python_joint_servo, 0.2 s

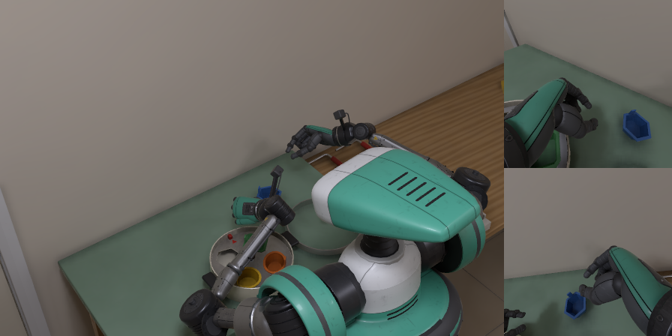R joints 45 59 -35 89 -82 37 -147, 622 -244 1000, 16 83 -53, 98 -19 1, 5, tips 15 32 124, 16 62 126, 6 43 74, -10 40 66, -21 39 60. L joints 57 18 -67 105 4 -89 127, 557 -43 942, 47 -49 -74, -71 -70 2, 11, tips 15 -29 124, 16 -65 126, 6 -44 74, -10 -40 66, -21 -39 59. Torso joints 258. Base. Camera -604 763 2286, 62 -44 -65, -59 -81 -2
right.servo_j([0.785, 1.021, -0.614, 1.549, -1.436, 0.654, -2.557])
right.gripper.move(0.005)
right.move_thumb(0.015, 0.032, 0.124)
right.move_index(0.016, 0.062, 0.126)
right.move_middle(0.006, 0.043, 0.074)
right.move_ring(-0.010, 0.040, 0.066)
right.move_little(-0.021, 0.039, 0.060)
left.servo_j([0.998, 0.322, -1.169, 1.826, 0.077, -1.545, 2.215])
left.gripper.move(0.011)
left.move_thumb(0.015, -0.029, 0.124)
left.move_index(0.016, -0.065, 0.126)
left.move_middle(0.006, -0.044, 0.074)
left.move_ring(-0.010, -0.040, 0.066)
left.move_little(-0.021, -0.039, 0.059)
torso.move(0.258)
base.move(0.000, 0.000, 0.000)

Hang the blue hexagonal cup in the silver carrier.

right.servo_j([0.785, 1.021, -0.613, 1.549, -1.435, 0.655, -2.558])
right.move_middle(0.006, 0.043, 0.073)
left.servo_j([1.044, 0.210, -1.165, 1.628, 0.075, -1.411, 2.176])
left.gripper.move(0.012)
left.move_index(0.016, -0.066, 0.126)
